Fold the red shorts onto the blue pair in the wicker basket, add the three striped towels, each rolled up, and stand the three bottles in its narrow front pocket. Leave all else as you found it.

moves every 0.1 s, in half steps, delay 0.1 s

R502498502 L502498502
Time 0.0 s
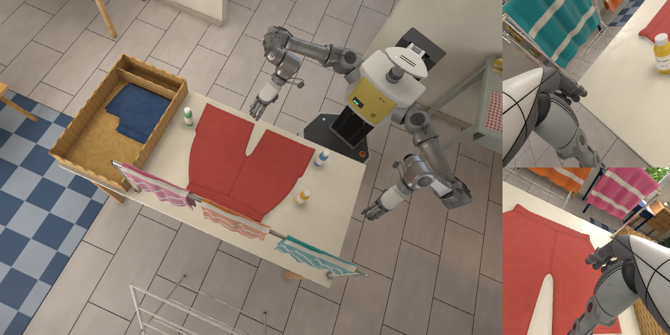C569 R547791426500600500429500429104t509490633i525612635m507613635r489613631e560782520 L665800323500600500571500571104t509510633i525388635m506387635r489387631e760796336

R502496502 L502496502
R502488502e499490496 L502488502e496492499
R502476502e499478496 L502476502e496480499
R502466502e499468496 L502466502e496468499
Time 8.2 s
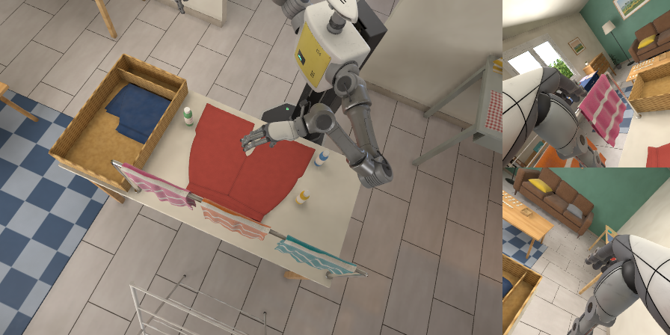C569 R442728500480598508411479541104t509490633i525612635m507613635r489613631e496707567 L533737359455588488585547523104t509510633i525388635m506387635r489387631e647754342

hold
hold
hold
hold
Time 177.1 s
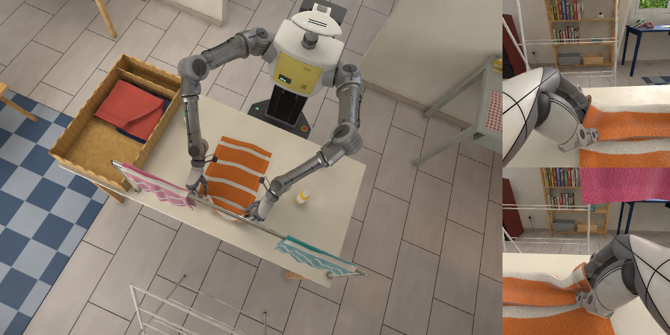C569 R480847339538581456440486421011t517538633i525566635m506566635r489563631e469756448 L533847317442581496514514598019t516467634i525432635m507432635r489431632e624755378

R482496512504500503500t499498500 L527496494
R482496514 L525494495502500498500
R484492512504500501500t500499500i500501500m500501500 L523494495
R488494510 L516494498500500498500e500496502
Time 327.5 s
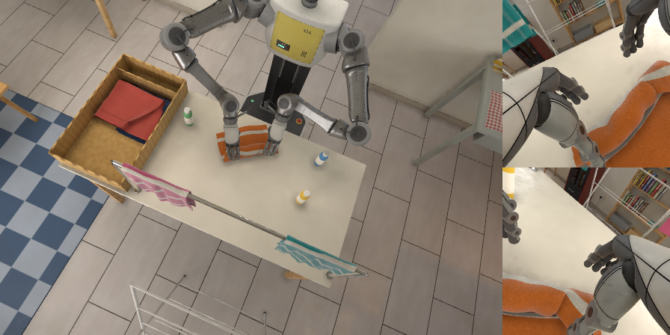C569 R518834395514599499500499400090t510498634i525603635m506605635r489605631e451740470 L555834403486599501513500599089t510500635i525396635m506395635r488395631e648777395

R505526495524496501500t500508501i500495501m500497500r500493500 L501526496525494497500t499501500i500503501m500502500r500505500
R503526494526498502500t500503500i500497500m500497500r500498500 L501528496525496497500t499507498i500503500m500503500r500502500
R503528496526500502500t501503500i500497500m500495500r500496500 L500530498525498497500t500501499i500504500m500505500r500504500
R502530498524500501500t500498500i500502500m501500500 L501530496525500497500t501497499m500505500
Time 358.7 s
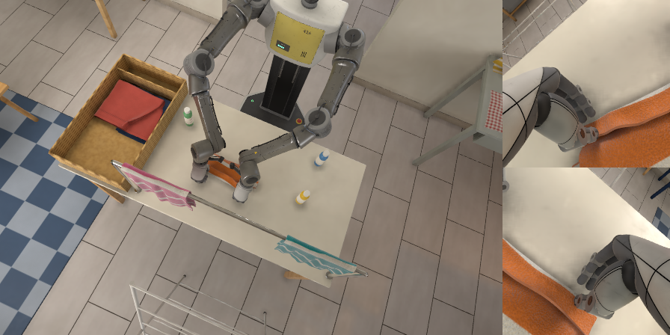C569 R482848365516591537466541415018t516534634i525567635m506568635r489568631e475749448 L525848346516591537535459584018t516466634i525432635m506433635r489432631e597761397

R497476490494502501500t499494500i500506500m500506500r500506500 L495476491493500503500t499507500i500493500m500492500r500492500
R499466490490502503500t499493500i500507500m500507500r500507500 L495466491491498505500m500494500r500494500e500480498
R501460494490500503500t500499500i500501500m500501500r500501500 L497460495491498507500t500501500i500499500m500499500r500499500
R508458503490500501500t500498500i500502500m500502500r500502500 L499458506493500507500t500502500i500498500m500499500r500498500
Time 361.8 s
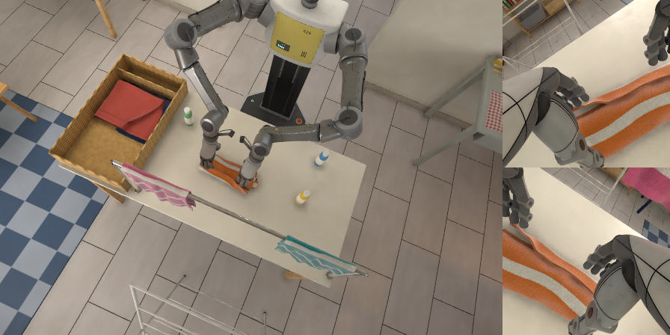C569 R494830382520596521463527411083t511501633i525600635m507601635r488601632e457728464 L528829366501596529537473589083t511499634i525399635m507399635r489399632e622744388

R512512528507500497500 L515512524506500499500e498502498
R509512520507498497500r500501500 L510512518507500497500i500499500m500499500r500499500e494502501
R506512513507498497500t500497500i500503500m500503500r500504500 L505512509507500497500t500503500i500497500m500497500r500497500
R503510507507500497500 L503512505506500499500m500497500
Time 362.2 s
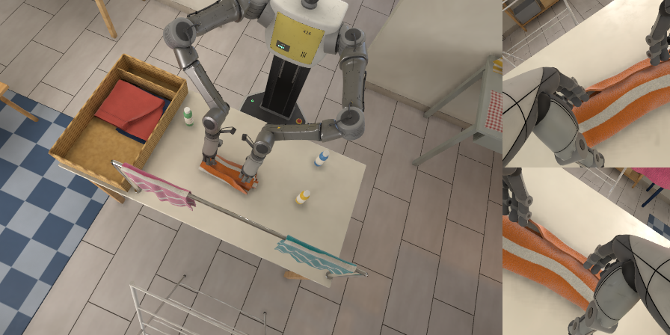C569 R496832387522594525464532412084t510501633i525601635m507601635r488601632e457729464 L531832371503594533537468587084t510499634i525399635m507399635r489398632e623744388

R499512494507500497500 L499512494507500497500
R493510481508500497500t500500501r501500500 L493508481508500497500
R491512479508500497500t500497500i500503500m500503500r500503500 L489510476508500497500t499503500i500496500m500496500r500496500
R491514477506500499500t500500501i500501500m500501500r500501500 L491514477507500497500t500501500i500499500m500499500r500499500
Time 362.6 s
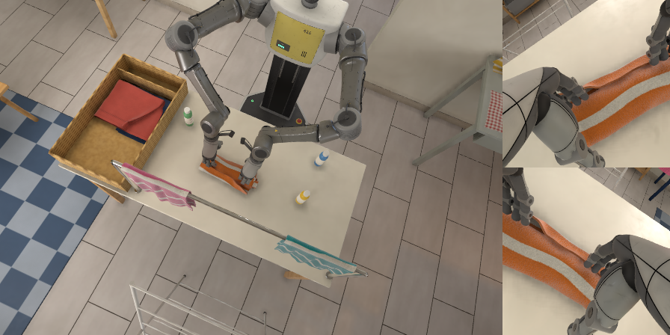C569 R495835385525592531465538414090t510498634i525604635m507604635r489604632e460731460 L530835368504592539536462585090t510502634i525396635m507396635r489396632e619746389

R491514479506500499500t500497500i500504500m500504500r500504500 L493514479505500497500t499503500i500497500m500497500r500496500
R493512479t499496500i500504500m500505500r500504500 L493512479502500498500t499504500i500496500m500496500r500496500
R493512479i500504500e521522479 L493514481
R491514480 L493514481
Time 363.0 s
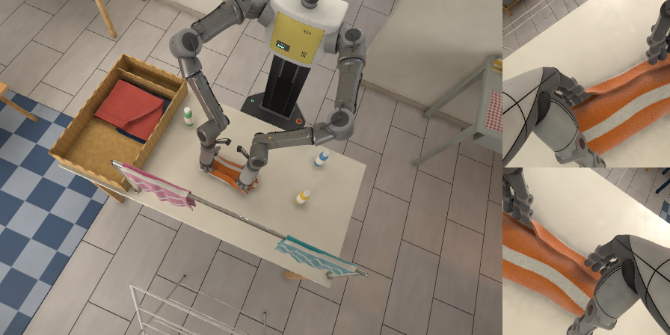C569 R493839380526590535466542416100t509493634i525609635m507609636r489609632e464735456 L527839363506590543535458584100t509507634i525391635m507392635r489391632e614750390

R491512479 L491512477500500500500
R491510477 L492508475
R492506483496500501500 L492506483496500501500
R497504492491500505500 L497504492490500503500
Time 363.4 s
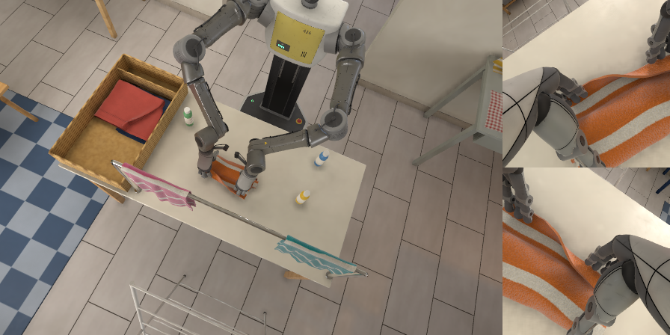C569 R490842374526590534466542416102t509492634i525610635m507610635r489610632e466739454 L525842358506590543535458583102t509508634i525390635m507390635r489390632e609753391

R501502506487502508500 L505504507485498506500
R507502519480500509500 L511504520480498509500e529494492
R512504526479500509500 L512504526479500509500
R512508528479500507500 L510506528479500509500
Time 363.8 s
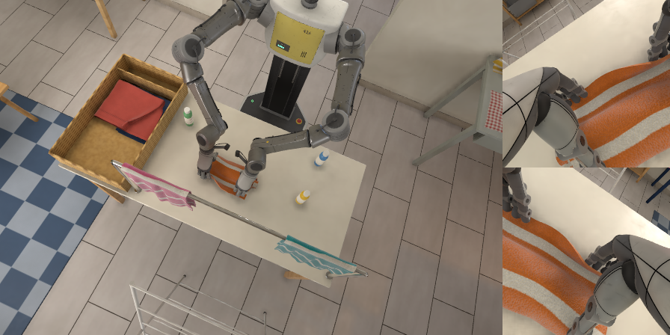C569 R490843375520595524464530412102t509492634i525610635m507610635r489610632e462737458 L526843359502595531536470588102t509508634i525390635m507390635r489390632e616752390

R510512528479500507500 L510510526480500509500
R510512526479500507500e472534526 L511512524480500509500
R509510520483500506500 L509510520483500508500
R508508515488500502500 L508508515487500506500
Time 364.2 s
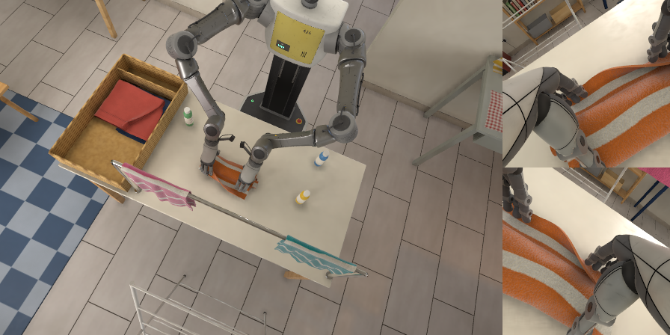C569 R492845380514599508462513408102t509492634i525610635m507610635r489610632e456743464 L528845363496599516538487592102t509508634i525390635m507390635r489390632e622756389

R505504511492500501500 L505504511
hold
hold
hold
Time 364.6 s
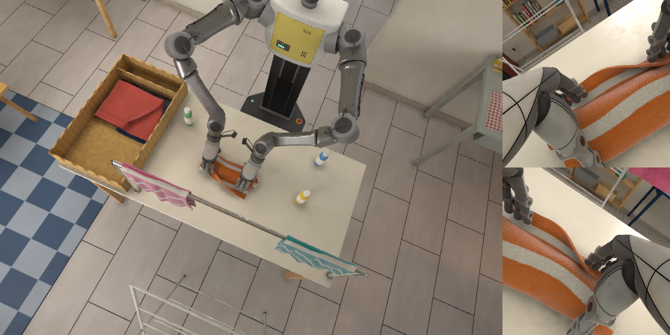C569 R493846381513599503462508408102t509492634i525610635m507610635r489610632e454746466 L528846365494599512538492592102t509508634i525390635m507390635r489390632e624758389

hold
hold
R502490502502500498500
R502482500507500497500m499499500
R502474500509500495500
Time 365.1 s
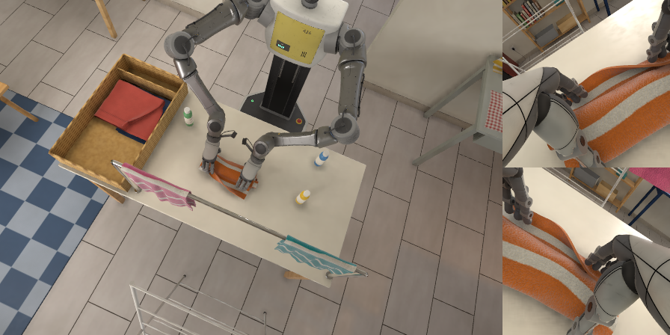C569 R493845381514599505462510408102t509492634i525610635m507610635r489610632e454743465 L528846365494599512538491592102t509508634i525390635m507390635r489390632e624758389

R502470500511502495500
R502468502511502493500
R505472505513500494500m501500500
R509474509511500493500
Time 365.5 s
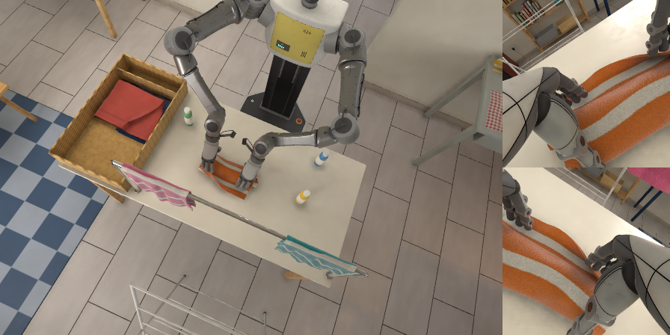C569 R494839382519597513462519409101t509492634i525610635m506610635r489610632e456735464 L528846365494599512538491592102t509508634i525390635m507390635r489390632e624758389

R512474512509502493500e516464488
R516478516511502492500e514472490
R521486521511500492500e511480492
R520498519509500493500e509494491
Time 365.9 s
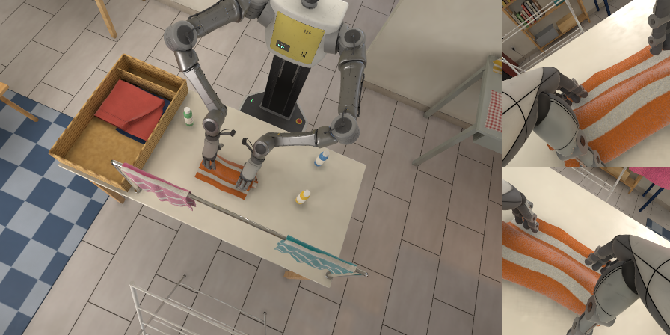C569 R497835385525595520463529412101t509492634i525610635m507610635r489610632e458729463 L528846365494599512538491592102t509508634i525390635m507390635r489390632e624758389

R516508514507502495500e510504489
R511520508507502495500
R504528501507500495500
R499524494507500497500
